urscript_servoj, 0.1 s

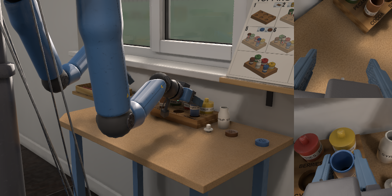R joints -23 4 99 -28 -46 32, 625 -68 92, 88 0 -47, 1 -100 0, 37. L joints 23 19 97 38 -103 -64, 581 279 122, 36 -50 -79, -82 -58 0, 88. Torso joints 620. Base. Camera -406 -889 447, 66 70 -25, 73 -69 -1
servoj([-0.4009, 0.0616, 1.7278, -0.4967, -0.8016, 0.5501]) # right
rq_move(154) # right
servoj([0.3944, 0.3321, 1.6893, 0.6626, -1.7903, -1.1238]) # left
rq_move(15) # left
set_torso([0.620])
set_base([0.000, 0.000, 0.0000])

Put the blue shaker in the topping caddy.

servoj([-0.4031, 0.0621, 1.7102, -0.5064, -0.7876, 0.5642]) # right
rq_move(168) # right
set_base([0.000, 0.000, -0.0001])
